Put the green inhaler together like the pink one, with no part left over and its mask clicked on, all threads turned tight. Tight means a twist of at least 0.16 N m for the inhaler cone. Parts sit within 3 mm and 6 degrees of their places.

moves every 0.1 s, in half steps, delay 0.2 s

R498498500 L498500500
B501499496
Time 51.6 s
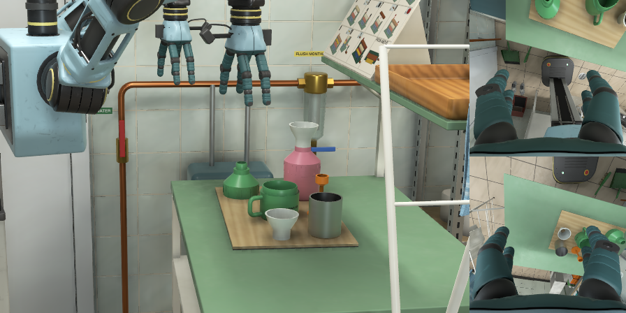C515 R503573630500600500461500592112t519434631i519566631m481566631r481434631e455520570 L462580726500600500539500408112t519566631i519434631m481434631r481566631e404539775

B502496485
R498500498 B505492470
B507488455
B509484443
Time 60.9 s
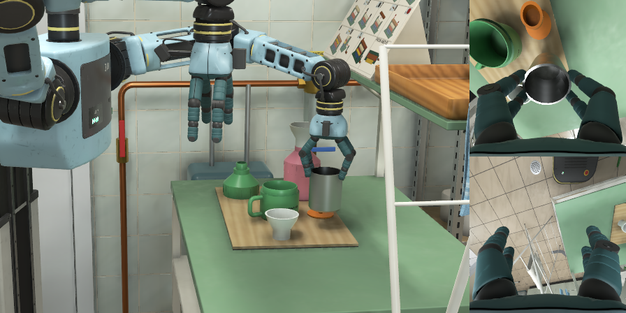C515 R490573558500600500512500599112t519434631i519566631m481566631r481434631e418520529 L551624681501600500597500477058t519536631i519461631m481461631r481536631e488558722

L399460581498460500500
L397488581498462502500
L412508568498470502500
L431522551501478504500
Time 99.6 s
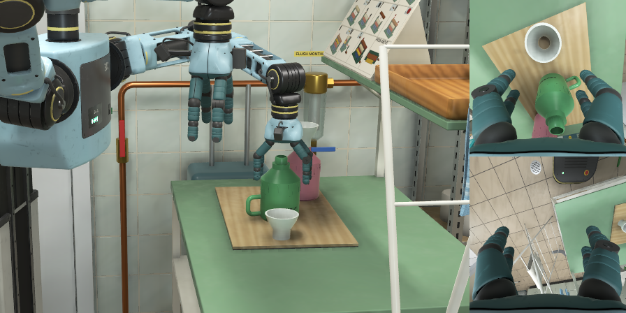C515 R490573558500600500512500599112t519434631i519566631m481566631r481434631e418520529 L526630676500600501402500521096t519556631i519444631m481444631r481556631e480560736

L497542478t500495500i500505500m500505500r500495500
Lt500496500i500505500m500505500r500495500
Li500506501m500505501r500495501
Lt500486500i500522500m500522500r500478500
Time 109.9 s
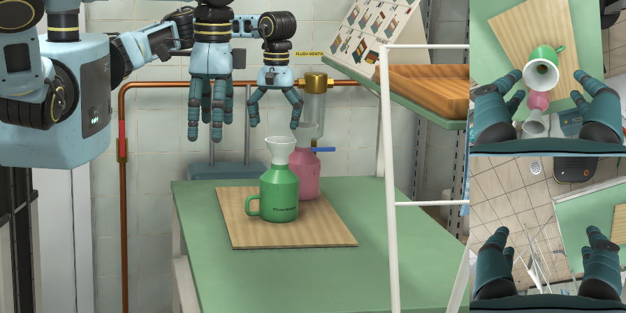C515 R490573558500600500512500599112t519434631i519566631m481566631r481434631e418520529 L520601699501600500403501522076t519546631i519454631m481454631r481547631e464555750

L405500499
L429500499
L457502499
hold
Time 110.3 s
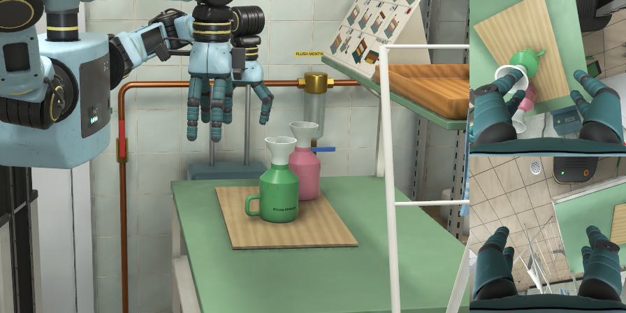C515 R489573558500600500512500599112t519434631i519566631m481566631r481434631e419520529 L503599699501600500403501522076t519546631i519454631m481454631r481547631e455557756

L490500500
hold
hold
hold
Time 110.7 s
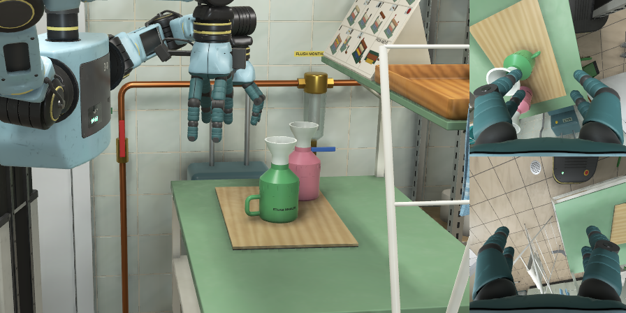C515 R490573558500600500512500599112t519434631i519566631m481566631r481434631e419520529 L499600699500600500402500522076t519546631i519454631m481454631r481547631e453558758

hold
hold
hold
hold
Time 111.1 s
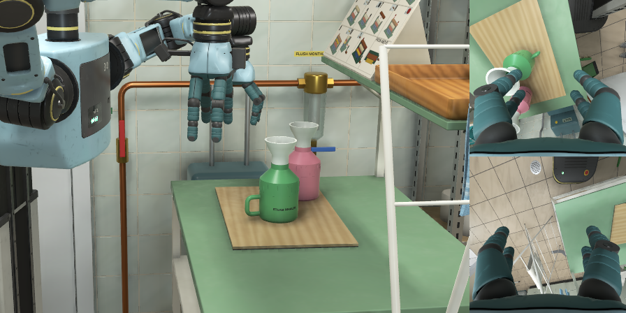C515 R490573558500600500512500599112t519434631i519566631m481566631r481434631e419520529 L499600699500600500402500522076t519546631i519454631m481454631r481547631e453558758

hold
hold
hold
hold
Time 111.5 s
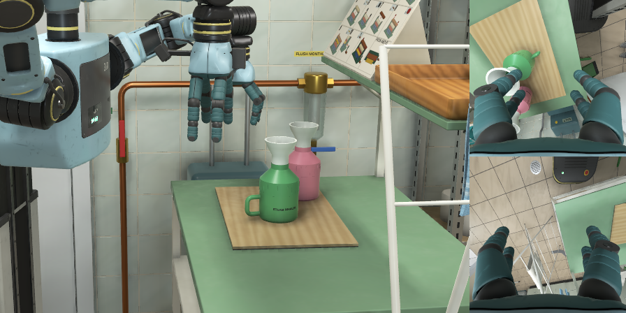C515 R490573558500600500512500599112t519434631i519566631m481566631r481434631e419520529 L499600699500600500402500522076t519546631i519454631m481454631r481547631e453558758

done
